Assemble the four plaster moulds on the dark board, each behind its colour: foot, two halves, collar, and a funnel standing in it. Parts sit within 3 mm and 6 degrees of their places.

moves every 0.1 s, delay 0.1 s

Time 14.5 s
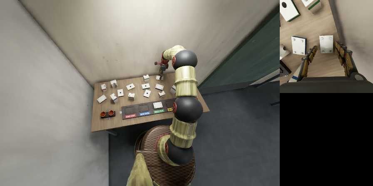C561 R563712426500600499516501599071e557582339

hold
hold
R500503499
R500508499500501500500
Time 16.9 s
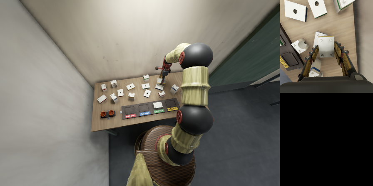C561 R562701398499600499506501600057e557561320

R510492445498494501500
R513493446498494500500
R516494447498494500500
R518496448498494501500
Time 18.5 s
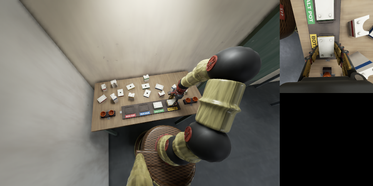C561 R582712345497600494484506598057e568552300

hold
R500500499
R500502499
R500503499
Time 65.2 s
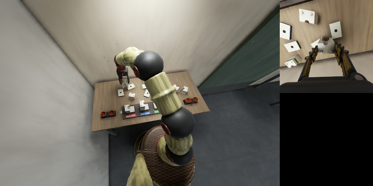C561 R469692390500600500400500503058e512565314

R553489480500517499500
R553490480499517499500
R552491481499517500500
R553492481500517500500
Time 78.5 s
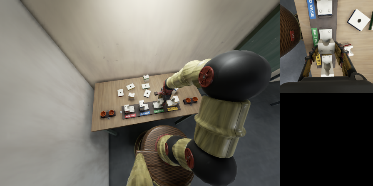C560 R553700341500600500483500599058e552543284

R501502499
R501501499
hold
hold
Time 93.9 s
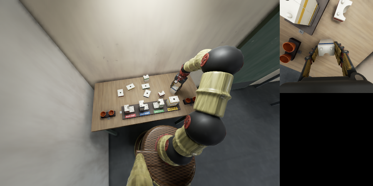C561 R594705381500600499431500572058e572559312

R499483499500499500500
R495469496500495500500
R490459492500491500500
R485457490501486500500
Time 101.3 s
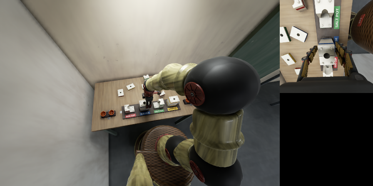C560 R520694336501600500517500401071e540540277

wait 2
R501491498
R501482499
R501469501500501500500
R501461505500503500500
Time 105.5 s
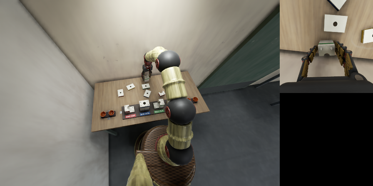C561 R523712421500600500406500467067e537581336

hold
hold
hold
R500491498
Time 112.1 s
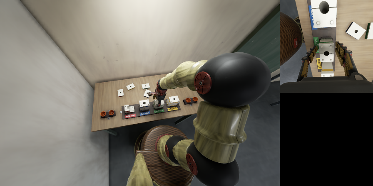C560 R542694339501600500485500599071e548539276

R508473512500515500500
R510485515500518500500
R511492516500519500500
R511497514500519500500
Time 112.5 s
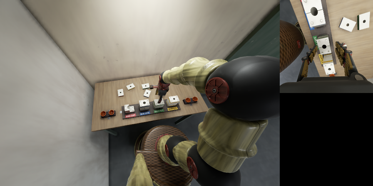C560 R544684344501600500504499600071e549537274

R510498514500518500500
R510499513500518500500
R510500514500519500500
R510501514501519500500
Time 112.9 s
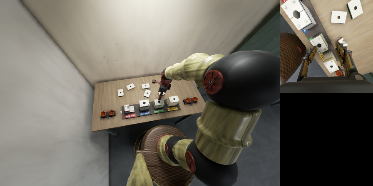C560 R548684350500600500530500595071e550538278

R510502514501518500500
R510502514501518500500
R510503514500518500500
R510504515500519500500
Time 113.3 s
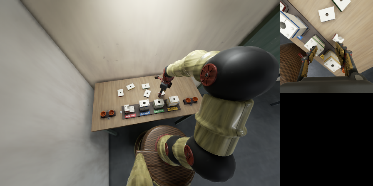C560 R553686357500600500558500581071e552541286

R510506515500519500500
R511508514501518500500
R511510514501518499500
R510515513501518499500
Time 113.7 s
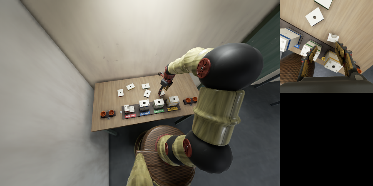C561 R557689364500600500578500562071e553544293

R509519514501518500500
R508526511500515500500
R507528509500511500500
R504523504501506500500
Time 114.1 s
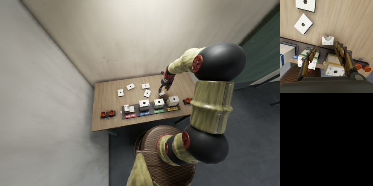C561 R560697369500600499590500544071e555549300

R502514500501503500500
R501505498
hold
hold
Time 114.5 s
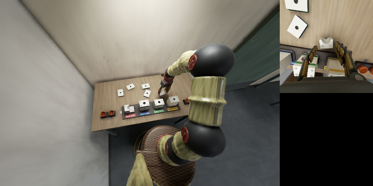C561 R561705370500600499592500538071e556553305

R500505500
R500512500
R500520499
R501523499501499500479
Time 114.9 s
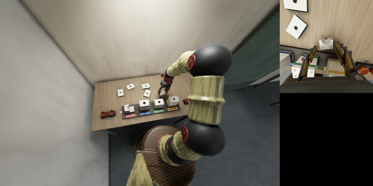C561 R561707370500600500592500538071e556554307

R501519498
R501512498
hold
hold
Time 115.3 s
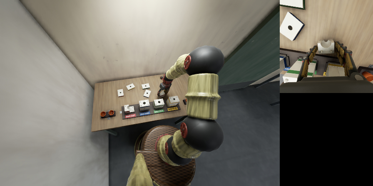C561 R561716370500600500592500539071e556559311

hold
R501499499
hold
hold
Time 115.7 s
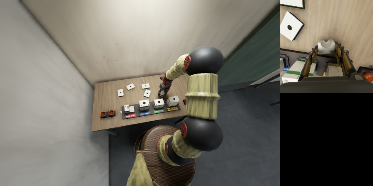C561 R561716370500600500592500539058e556559312

R499492500
R495484500500498500490
R482474502500493500500
R469467502500489500500
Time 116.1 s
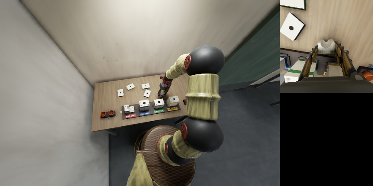C561 R560713370500600500592500540057e555557310

R458466503500484500500
R452468501499481500500
R450470498499480501500
R452470496500480501500
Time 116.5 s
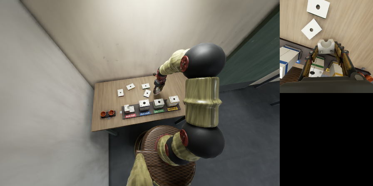C561 R544701371501600500581499558057e547551304

R454470491500480501500
R456469487500480501500
R458470483499479501500
R460470480499479501500
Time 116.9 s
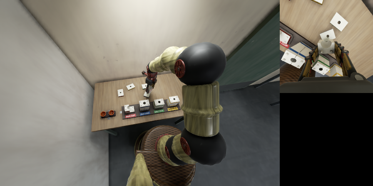C561 R524689369501600501561498579057e540545295

R462471477499480501500
R464474473499480501500
R467478469499479501500
R468482466500479501500
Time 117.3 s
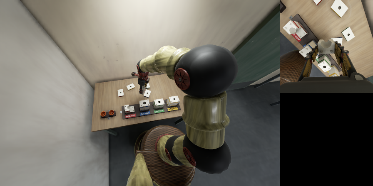C561 R508677360501600501535499594057e537540284

R470489462500480501500
R472497460499480501500
R477510460499481501500
R481522463499484501500
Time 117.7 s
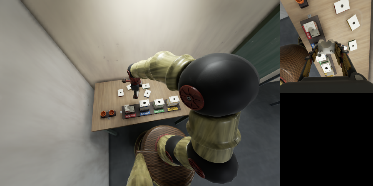C560 R495673345501600501506499600057e535537274

R486536468499487500500
R490545475499490500500
R494547484499494501500
R498542491500497501500
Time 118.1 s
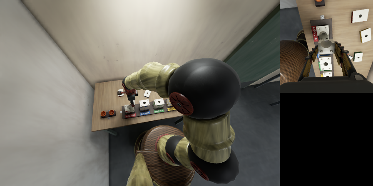C560 R488687333501600500486500599057e530540276

R500530495
R501518496
R501507498
hold
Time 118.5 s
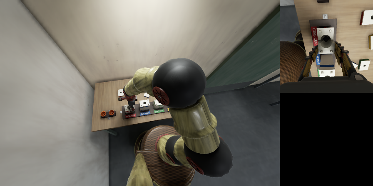C561 R487701330500600500483500599057e524546282

hold
hold
R500498499
R498499499
R497500498
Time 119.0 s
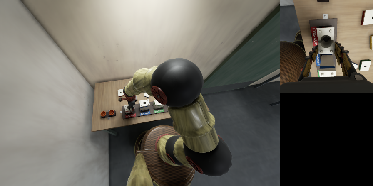C560 R487702330500600500483500599057e524546283

R497501498
R499502499
R500503499
R501503499
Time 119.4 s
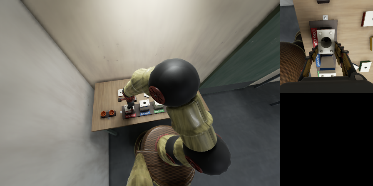C560 R485703330500600500483500599057e522547284

R501502499
R501501499
R501500499
R501500499
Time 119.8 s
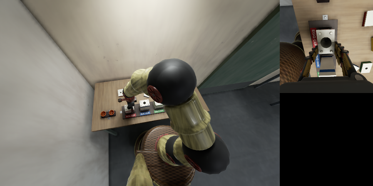C560 R485705330500600500483500599057e522548284

hold
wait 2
R501498499500500500514
hold
hold
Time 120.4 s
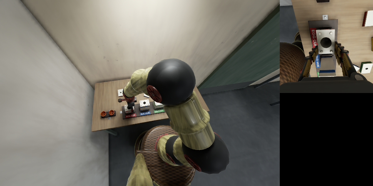C560 R485705330500600500483500599057e521548285

hold
hold
hold
hold
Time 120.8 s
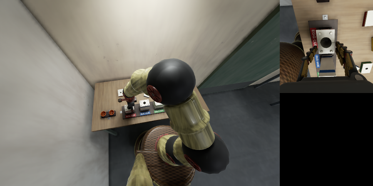C560 R485705330500600500483500599071e521548285

hold
R501492499500500500527
R500485499
R499474500
R498467503
R494468510
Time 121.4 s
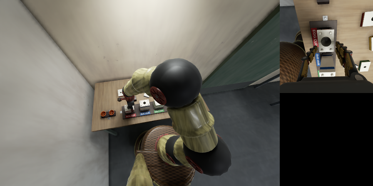C560 R485700330500600500483500599071e524545281

R489475517500499500500
R481486527
R475495535500499500500
R473503539500499500500
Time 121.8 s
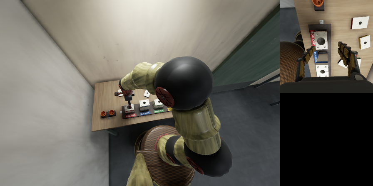C560 R478690340500600500482500598098e522545285

R472507541
R472510541501499501500
R472512540501499501500
R473515539501499500500
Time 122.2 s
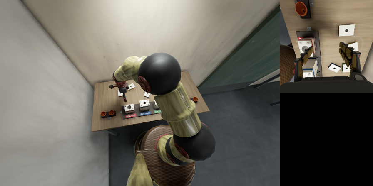C561 R468693354501600500481501598098e515551294

R473519538501499500500
R475526535501499501500
R479530531501499501500
R486532522
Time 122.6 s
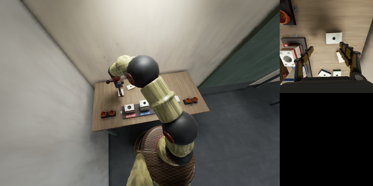C561 R457702371501600499480501598099e506564307

R491529514
R496522505
R499513501
R501505499
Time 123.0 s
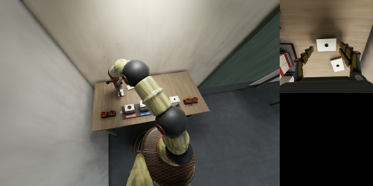C561 R453714378501600499479501598098e500575314

hold
hold
hold
R501505499
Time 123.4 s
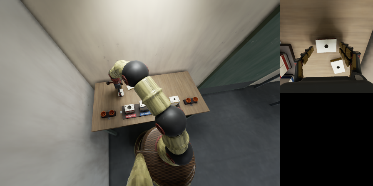C561 R452716378501600500479500598099e500576315

R501512499501499501477
R501515499
R501511499
R501505499
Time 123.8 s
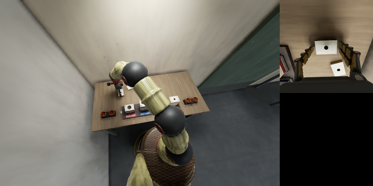C561 R452721378500600501478499598098e499579316

hold
hold
hold
hold
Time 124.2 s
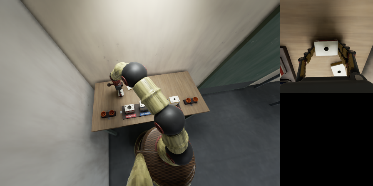C561 R452723378500600501478499598084e499580317

hold
hold
R501497498
hold
R501497499
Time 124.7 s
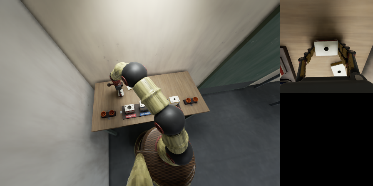C561 R452722378500600501478499598083e499579317

hold
hold
R502491497500499500500
R503483495500497500500
